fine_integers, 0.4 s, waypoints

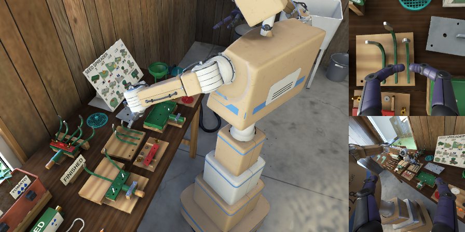R 339 -124 1351, 7 91 -40, 86 -26 -44, 126, tips 0 -74 146, 0 74 147. L 446 406 900, 33 27 -90, 56 -82 -4, 7, tips 0 12 130, 0 -12 131. Base. Camera -494 821 1955, 56 -43 -71, -61 -79 -1
33870,-12442,135109,-18126,-9864,-7335,12610,0,-7440,14612,0,7363,14674,44603,40596,90017,-27870,-8476,-6016,715,0,1217,13007,0,-1159,13091,0,0,0

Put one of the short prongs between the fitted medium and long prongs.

33915,-12455,135089,-18124,-9870,-7344,12610,0,-7436,14613,0,7361,14675,46368,41692,84047,-27988,-8429,-6086,700,0,1213,13007,0,-1147,13094,0,1,0
